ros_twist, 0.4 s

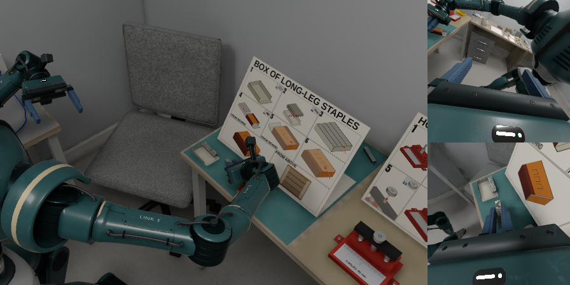R 545 -375 54, 43 68 -60, 84 -54 0, 11. L 338 66 234, -43 -88 -21, -90 38 23, 110. Base. Camera -234 -747 1076, 59 33 -73, 49 -87 0

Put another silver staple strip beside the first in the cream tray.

right_twist: {linear: {x: 0.047, y: 0.148, z: -0.012}, angular: {x: 0.00, y: 0.00, z: 0.36}}
right_gripper: {position: 0.007}
left_twist: {linear: {x: 0.000, y: 0.000, z: 0.000}, angular: {x: 0.00, y: 0.00, z: 0.00}}
left_gripper: {position: 0.110}
cmd_vel: {linear: {x: 0.000, y: 0.000}, angular: {z: 0.000}}
